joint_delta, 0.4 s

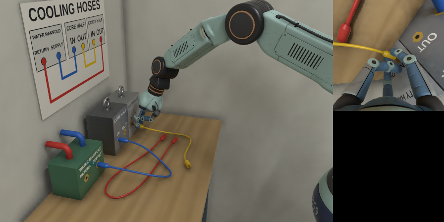R joints 34 55 66 24 33 -42, 608 -375 57, 38 -7 -92, 91 -13 39, 18, tips 0 23 116, 14 5 151, -12 3 151. Torso joints 280. Base. Camera 401 604 565, 10 -90 -41, -99 -11 0

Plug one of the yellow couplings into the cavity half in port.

R496526427448569556485t500500500i490499497m510499496
